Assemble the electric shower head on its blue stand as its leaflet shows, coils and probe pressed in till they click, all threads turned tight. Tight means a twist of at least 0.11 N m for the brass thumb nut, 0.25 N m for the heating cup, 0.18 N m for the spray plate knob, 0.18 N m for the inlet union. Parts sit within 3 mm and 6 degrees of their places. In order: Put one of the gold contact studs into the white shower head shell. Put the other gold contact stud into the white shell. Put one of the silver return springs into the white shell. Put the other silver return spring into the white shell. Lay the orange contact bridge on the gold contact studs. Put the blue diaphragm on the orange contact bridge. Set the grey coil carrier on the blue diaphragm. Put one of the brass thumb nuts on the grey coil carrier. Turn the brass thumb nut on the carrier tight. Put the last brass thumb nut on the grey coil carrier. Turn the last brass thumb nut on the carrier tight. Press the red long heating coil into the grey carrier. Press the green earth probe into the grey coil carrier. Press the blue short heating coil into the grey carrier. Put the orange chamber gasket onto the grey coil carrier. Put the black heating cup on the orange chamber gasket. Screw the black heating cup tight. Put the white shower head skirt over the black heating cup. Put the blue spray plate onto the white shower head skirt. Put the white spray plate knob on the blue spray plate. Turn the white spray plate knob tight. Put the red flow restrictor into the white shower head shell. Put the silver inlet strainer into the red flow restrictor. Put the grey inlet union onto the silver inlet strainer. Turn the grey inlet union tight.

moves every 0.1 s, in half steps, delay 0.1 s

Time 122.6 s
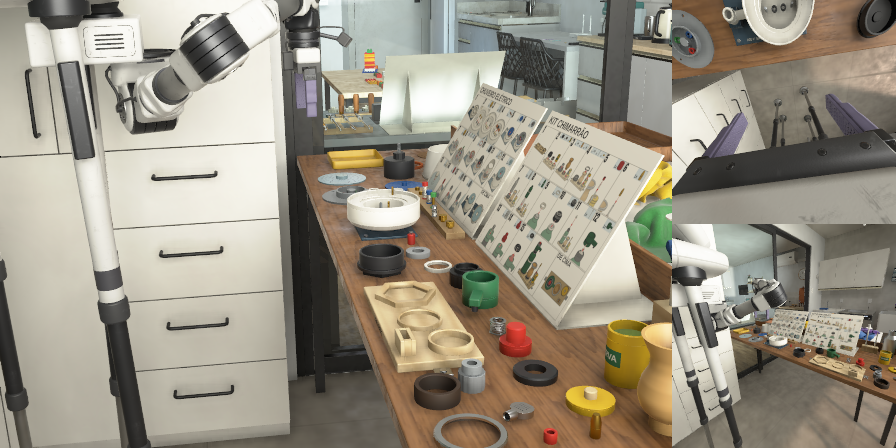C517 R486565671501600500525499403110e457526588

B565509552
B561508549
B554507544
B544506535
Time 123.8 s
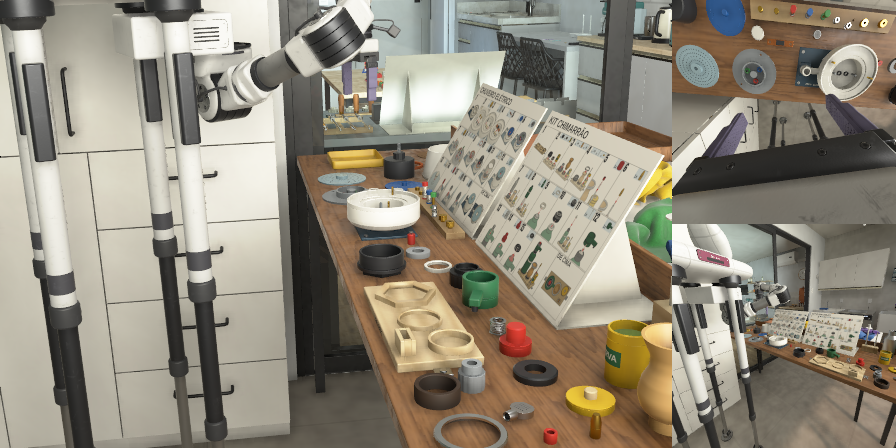C517 R510565711501600500543499410110e496526623

hold
R512516508500502500460
R526534517500506500460
R541558527500510500460
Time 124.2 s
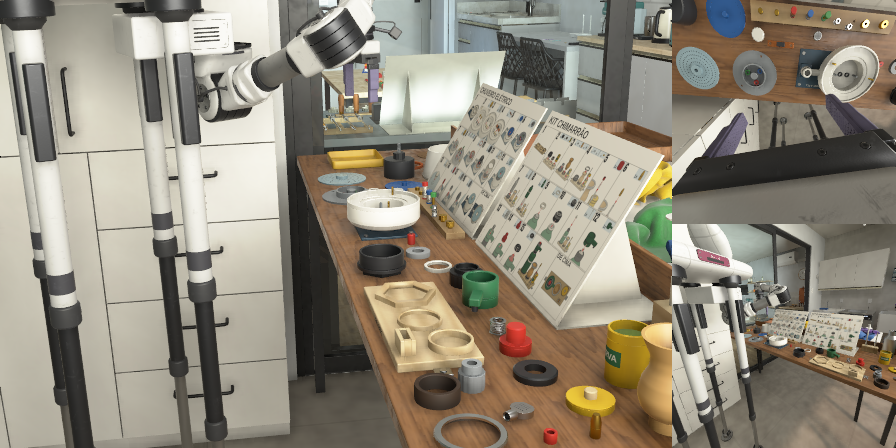C517 R512568713501600499541499409110e498527625

R551572535500514500500
R558582539500516500460
R562584541501516498460
R562584541501516498460
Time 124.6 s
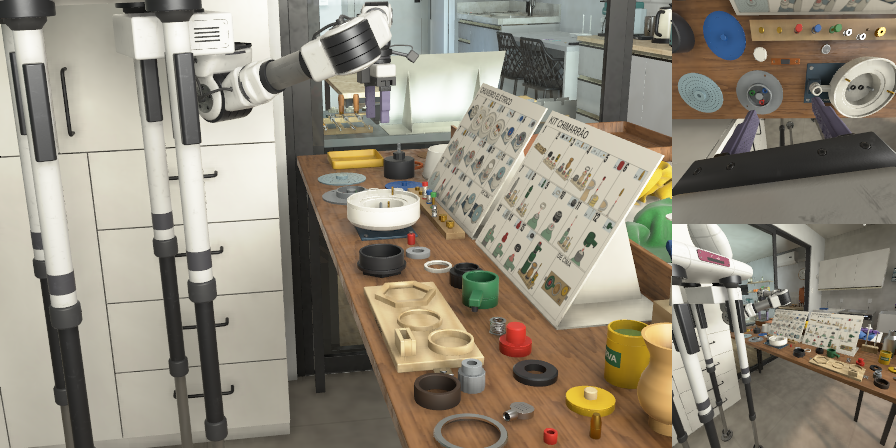C517 R523584720500600499532499405070e506532632

R562584541501516498460
R562584541501516498460
R562584541503516499470
R561586538503514499500
